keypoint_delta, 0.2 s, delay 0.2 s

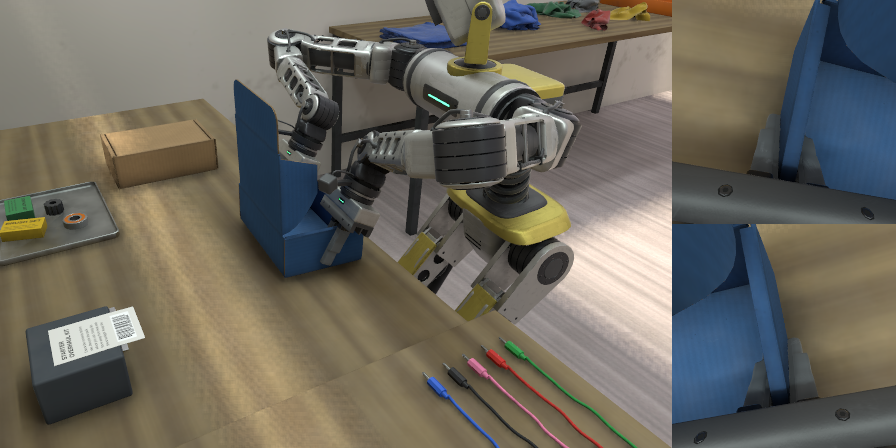R -117 575 1060, -44 87 -23, -47 0 89, 9. L -11 574 856, -44 87 -23, -47 0 89, 9. Base. Camera 607, 1 51 86, 100 -1 0

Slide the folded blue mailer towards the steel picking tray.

R500500501498501505502501497 L500500500502500496498500504 B500500435
